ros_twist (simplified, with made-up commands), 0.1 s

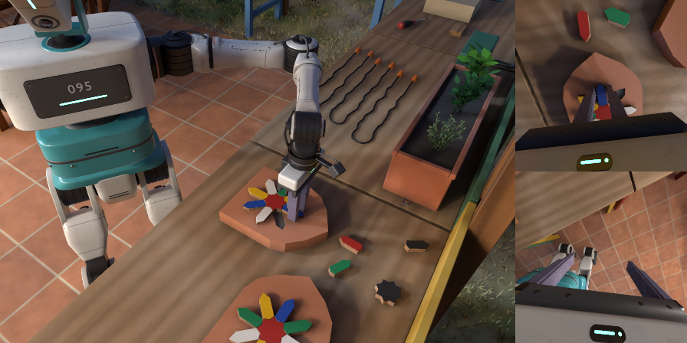R 320 -240 1155, 0 0 -100, 0 -100 0, 128. L 443 402 871, 0 0 -100, 54 -84 0, 28. Base. Camera 984 56 1620, -66 29 -70, 39 92 1

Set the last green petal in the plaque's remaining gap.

right_twist: {linear: {x: 0.000, y: 0.000, z: 0.000}, angular: {x: 0.00, y: 0.00, z: 0.00}}
right_gripper: {position: 0.128}
left_twist: {linear: {x: 0.011, y: 0.001, z: 0.060}, angular: {x: 0.00, y: 0.00, z: 0.00}}
left_gripper: {position: 0.036}
cmd_vel: {linear: {x: 0.000, y: 0.000}, angular: {z: 0.00}}
